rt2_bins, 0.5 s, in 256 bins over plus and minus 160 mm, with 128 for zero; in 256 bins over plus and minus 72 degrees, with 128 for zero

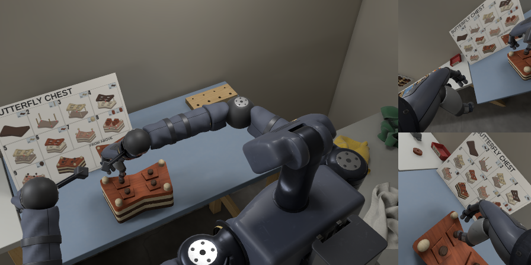R 544 208 118, 0 0 -100, 96 26 0, 29, tips 14 25 124, 24 69 126, 6 69 126, -10 40 66, -22 39 59. L 417 449 253, 0 0 -100, -100 -10 0, 50, tips 15 -14 124, 23 -79 126, 6 -80 125, -10 -41 66, -21 -40 59. Base. Camera -297 500 1147, 57 -42 -71, -58 -81 1

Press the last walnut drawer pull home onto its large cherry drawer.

0 128 127 149 128 128 128 98 129 111 128 128 141 128 128 142 128 128 128 128 128 128 128 128 128 128 128 128 128 122 128 128 128 128 128 128 128 128 128 128 128 128 128 128 128 128 128 128
